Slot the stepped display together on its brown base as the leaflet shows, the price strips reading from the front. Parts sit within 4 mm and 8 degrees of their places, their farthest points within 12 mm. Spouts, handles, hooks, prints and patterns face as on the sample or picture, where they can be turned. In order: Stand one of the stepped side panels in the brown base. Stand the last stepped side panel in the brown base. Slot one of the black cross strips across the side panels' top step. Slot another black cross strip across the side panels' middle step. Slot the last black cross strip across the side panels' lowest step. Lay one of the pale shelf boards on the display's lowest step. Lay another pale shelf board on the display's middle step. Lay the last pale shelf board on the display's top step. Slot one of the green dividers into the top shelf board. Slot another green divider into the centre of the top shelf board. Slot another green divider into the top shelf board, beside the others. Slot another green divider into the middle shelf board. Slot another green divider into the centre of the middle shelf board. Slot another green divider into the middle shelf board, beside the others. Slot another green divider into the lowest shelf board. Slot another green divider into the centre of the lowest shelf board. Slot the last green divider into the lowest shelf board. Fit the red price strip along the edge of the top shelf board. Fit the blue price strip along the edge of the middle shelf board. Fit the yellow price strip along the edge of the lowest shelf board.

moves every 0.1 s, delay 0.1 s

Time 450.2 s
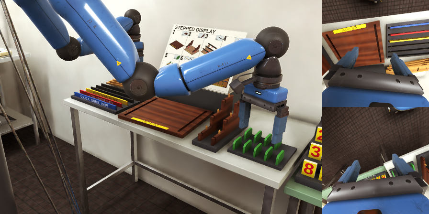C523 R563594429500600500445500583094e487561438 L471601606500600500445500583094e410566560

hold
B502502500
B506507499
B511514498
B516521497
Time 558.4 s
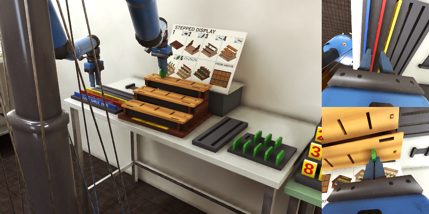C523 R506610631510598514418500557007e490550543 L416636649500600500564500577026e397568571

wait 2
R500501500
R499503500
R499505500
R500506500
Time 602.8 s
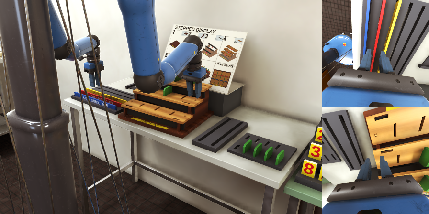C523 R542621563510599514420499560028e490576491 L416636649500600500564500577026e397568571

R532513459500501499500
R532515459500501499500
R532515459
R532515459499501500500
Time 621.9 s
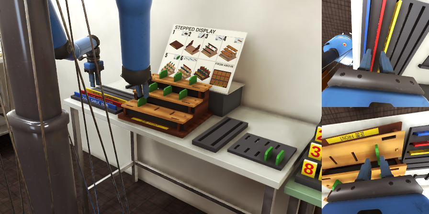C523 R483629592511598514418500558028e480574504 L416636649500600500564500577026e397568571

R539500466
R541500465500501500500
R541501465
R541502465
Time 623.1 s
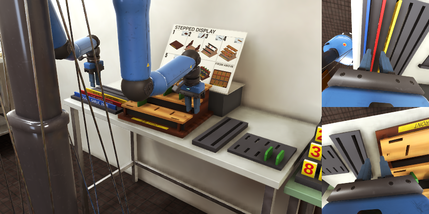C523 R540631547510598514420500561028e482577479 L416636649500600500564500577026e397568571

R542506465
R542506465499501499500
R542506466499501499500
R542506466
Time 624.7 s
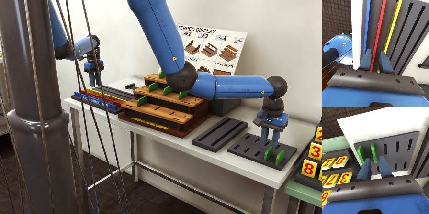C523 R600642500511599513423500564028e516570482 L416636649500600500564500577026e397568571

R500502500
hold
hold
hold
R500505500
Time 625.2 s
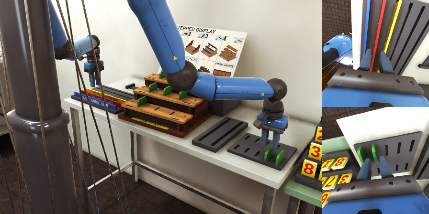C523 R600643500511599513423500564028e516570482 L416636649500600500564500577026e397568571

R500510500
R500513500
R500514500
R500512500
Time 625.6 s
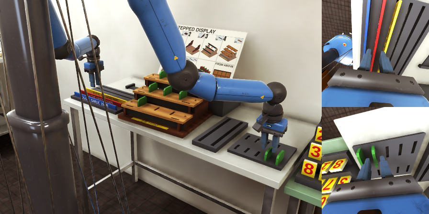C523 R600648500511599513423500564028e517570483 L416636649500600500564500577026e397568571

R500508500
R500504500
hold
hold
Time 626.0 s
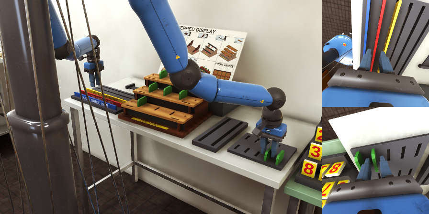C523 R601651500511599513423500564028e518569483 L416636649500600500564500577026e397568571

R499500499500500500472
hold
R500499500
hold
hold
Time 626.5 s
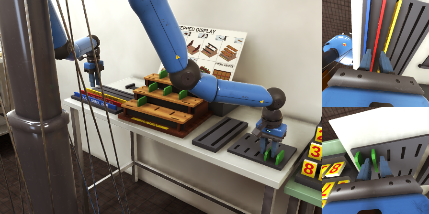C523 R600651500511599513423500564028e518569483 L416636649500600500564500577026e397568571

R500500500
hold
hold
R500499500
R500491500
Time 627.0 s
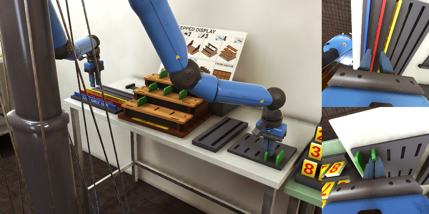C523 R600651500511599513423500564007e518569483 L416636649500600500564500577026e397568571

R499482501
R492478506
R485478512
R474483522
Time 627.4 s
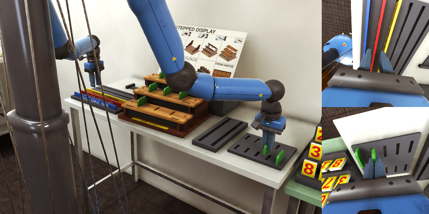C523 R598643502511599513423500564007e515571483 L416636649500600500564500577026e397568571

R466489530500499500500
R461492534
R460492534501499500500
R460491534
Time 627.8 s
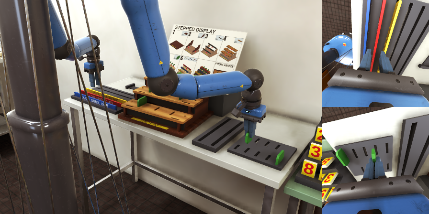C523 R583638514511599513422501563007e501575484 L416636649500600500564500577026e397568571

R461491534501499500500
R461492534500498501500
R461492534
R461492534
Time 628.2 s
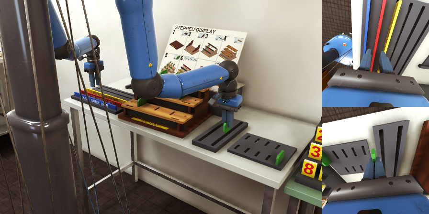C523 R564634529511599513421501561007e489577482 L416636649500600500564500577026e397568571

R461492535501499500500
R460491535
R460491534
R461492534500499501500
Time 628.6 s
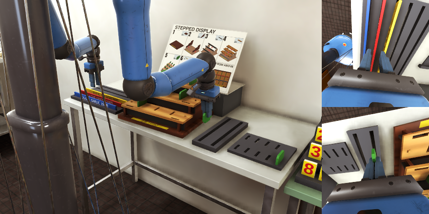C523 R544630545511598513421501561007e482577479 L416636649500600500564500577026e397568571

R461492535
R461492535501499501500
R461491535501498501500
R461491535
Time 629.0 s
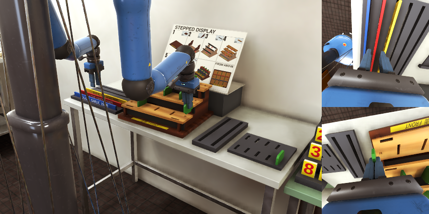C523 R526626559511598514419500559007e483577481 L416636649500600500564500577026e397568571

R461491535
R461492535500499500500
R463492534
R467492530501499501500
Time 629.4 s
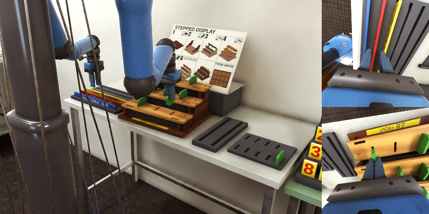C523 R510623572511598514419501558007e484577486 L416636649500600500564500577026e397568571

R472494525
R479500519500499501500
R485506513
R492516506
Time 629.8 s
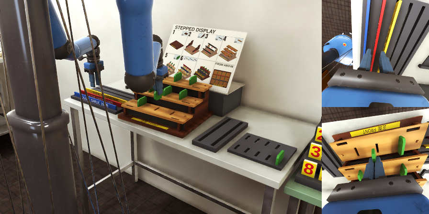C523 R498623582510599514418500558007e483576495 L416636649500600500564500577026e397568571

R498522502
R501521500
R501515499
R500509499
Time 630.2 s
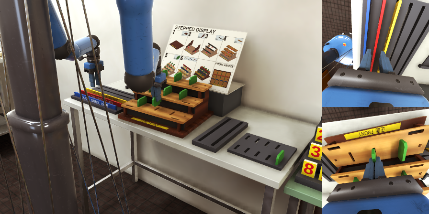C523 R497631582510599514418500557007e483576494 L416636649500600500564500577026e397568571

R500505500
hold
hold
R500500500
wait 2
R499501500
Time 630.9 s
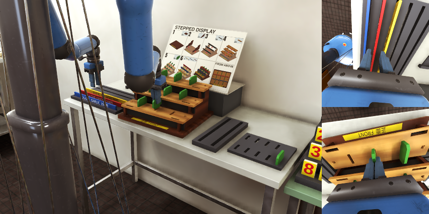C523 R497633582510599514418500557007e483576494 L416636649500600500564500577026e397568571

R499504500500500499500
R500506500
R500506500
R500506500
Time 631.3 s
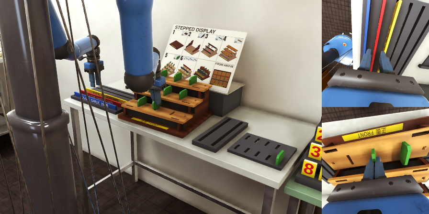C523 R497635582511598514418500557007e483576494 L416636649500600500564500577026e397568571

R500508500
R500509499
R500510500
R500509500499500501500
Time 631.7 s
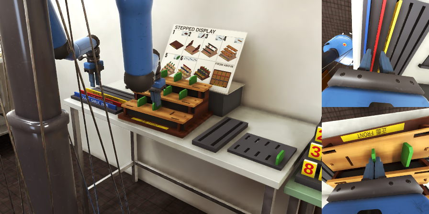C523 R497636582511598515418500557007e483576494 L416636649500600501564499576026e397568571

hold
hold
R500504499
R500502499500500500521
R499501499
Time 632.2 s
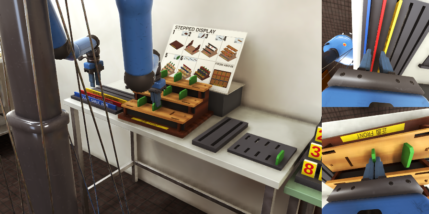C523 R497637582510598514418500557007e483576495 L416636649500600501564499577026e397568571

hold
hold
R500499500
hold
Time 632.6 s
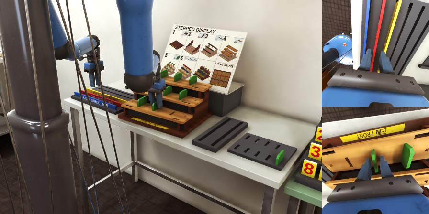C523 R497637582510598514418500557028e483576494 L416636649500600500564500577026e397568571

R500498500
R500491500
R501482499
R506480495
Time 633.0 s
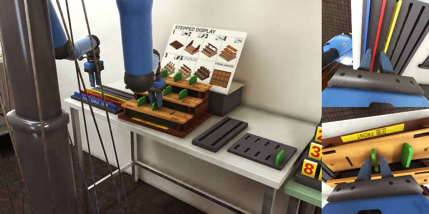C523 R497634582510598514418500557028e483576494 L416636649500600500564500577026e397568571

R513483488
R524490478500501500500
R534497470
R539500466500501500500
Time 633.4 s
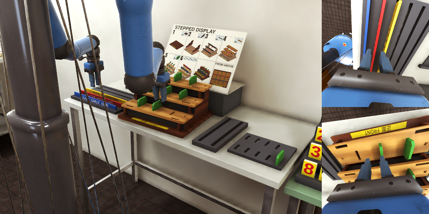C523 R505628576510598514419500558028e483577488 L416636649500600500564500577026e397568571

R541500464
R541501464499501500500
R541502464
R541502465500501499500
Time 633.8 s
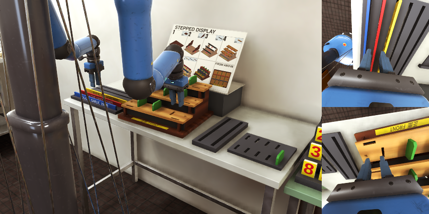C523 R522628562510599514419500559028e483577482 L416636649500600500564500577026e397568571

R541504464500501499500
R541504464
R541505464500501500500
R542506465
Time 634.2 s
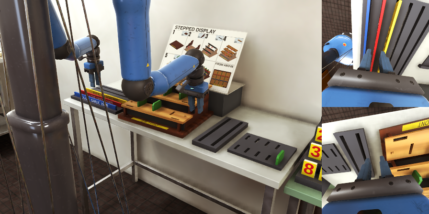C523 R543630545510598514420499560028e482577479 L416636649500600500564499577026e397568571

R541506465499501499500
R542506465499501499500
R541506464
R541506464500501499500
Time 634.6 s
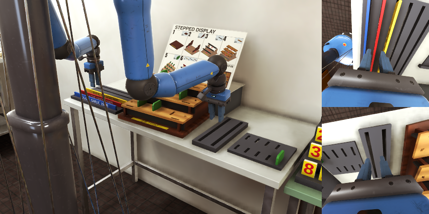C523 R559632532510598514421500561028e486577481 L416636649500600500564500577026e397568571

R542506464
R542506465499501500500
R542506465499502500500
R542506464
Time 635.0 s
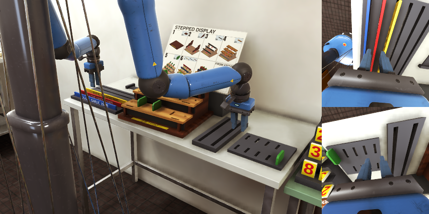C523 R578635517510598514421499562028e496576483 L416636649500600500564499577026e397568571

R541506465
R539505466
R536505469500501499500
R530505474
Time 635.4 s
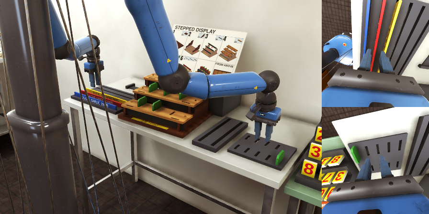C523 R599638501511598514422500563028e515571482 L416636649500600500564500577026e397568571

R524505479499501500500
R515507487
R507509495
R502508498
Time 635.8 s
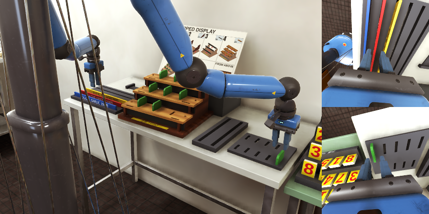C523 R608641493511599513423500564028e523567481 L416636649500600500564500577026e397568571

R500505499
hold
hold
hold
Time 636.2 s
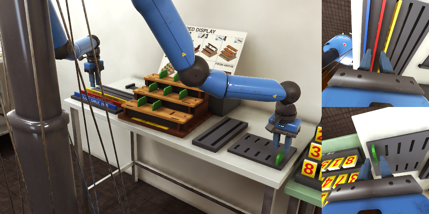C523 R608643493511599513423500564028e524567481 L416636649500600500564500577026e397568571

R500505500
R500511500
R500513500
R500514500
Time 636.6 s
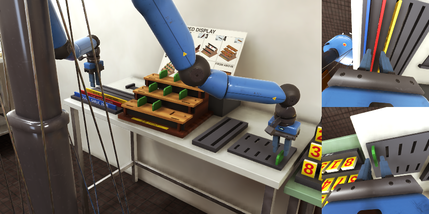C523 R608647493511599513423500564028e525566481 L416636649500600500564500577026e397568571

R500512500
R500508500
hold
hold
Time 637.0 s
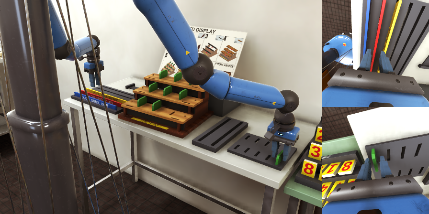C523 R608651493511599513423500564028e527565481 L416636649500600500564500577026e397568571

R500499500500500500472
hold
R500500500
hold
hold
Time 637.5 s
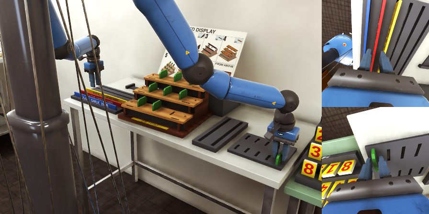C523 R608651493511599513423500564015e528565481 L416636649500600500564500577026e397568571

hold
R499498500
R499490500
R499482501
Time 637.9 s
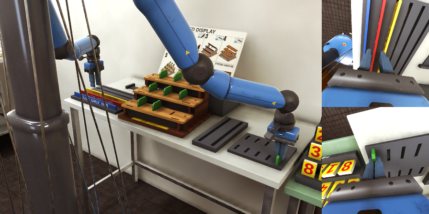C523 R608651493511599513423500564007e527565481 L416636649500600500564500577026e397568571

R493478506
R484478513
R474483523500499500500
R466488531
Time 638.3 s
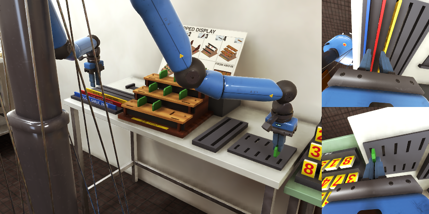C523 R605642496511599513423500564007e520569481 L416636649500600500564500577026e397568571

R461491535501499500500
R460491536
R461491535500499500500
R461491534
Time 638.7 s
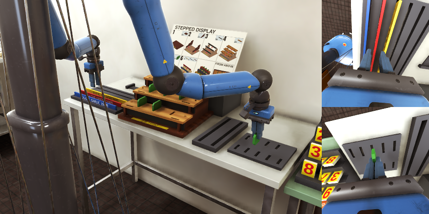C523 R586637512511598513422501563007e500575484 L416636649500600500564500577026e397568571

R460491535501498501500
R461491535
R461491535
R461491535500499500500
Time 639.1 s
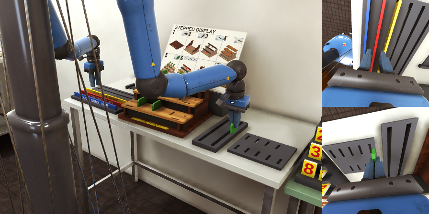C523 R568633526511598514421500561007e489577482 L416636649500600500564500577026e397568571

R461491535
R461490535500499501500
R461490535501498501500
R461491535
